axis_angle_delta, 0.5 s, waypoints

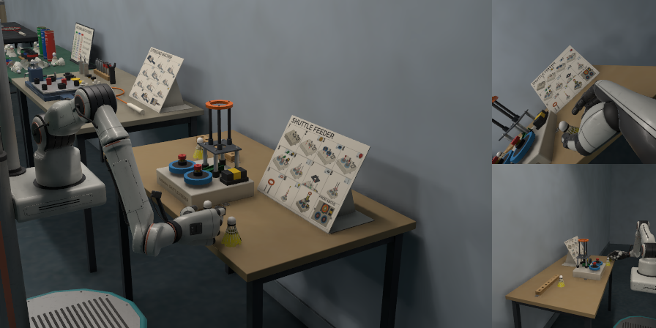R 396 -421 78, 53 83 -19, 84 -54 1, 31, tips 22 30 177, 21 103 178, 9 62 105, -14 57 94, -30 55 85. Base. Camera -409 -1990 875, 49 80 -35, 86 -52 0

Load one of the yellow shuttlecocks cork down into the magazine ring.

position: 1.9 2.8 -0.3; rotation: 0.09 0.01 -1.00 0.4; gripper: 3.0; thumb: 0.0 0.1 0.0; index: 0.0 -0.2 0.0; middle: 0.0 0.0 0.0; ring: 0.0 0.1 0.0; little: 0.1 0.0 0.0
base: 0.0 0.0 0.0
